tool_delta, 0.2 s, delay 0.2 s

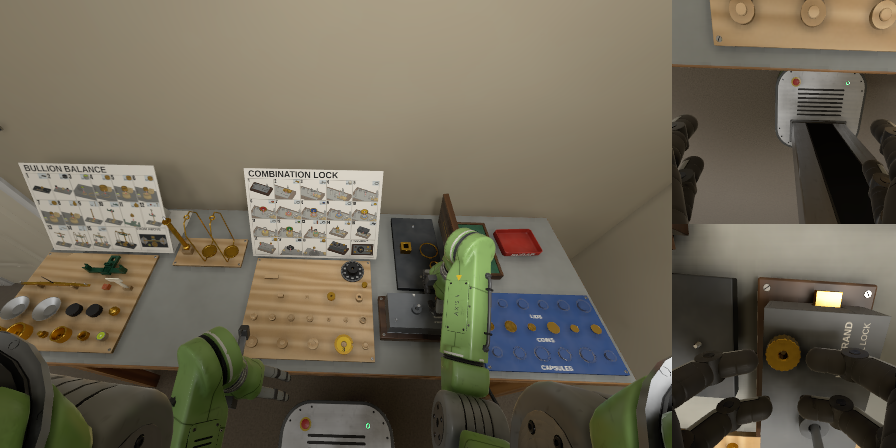R 272 732 303, 0 100 1, 6 1 -100, 31, tips 19 -24 130, 18 23 131, -18 17 128, -18 -17 128. L -183 692 87, 0 100 0, 100 0 -2, 126, tips 18 74 147, 18 -74 147, -18 -74 147, -18 74 147. Base. Camera 813, 0 79 61, 100 0 0

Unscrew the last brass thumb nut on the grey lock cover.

R507486497499500611501t500500500i500503500m500506502r500492502 L500500500500500500500 B500500500
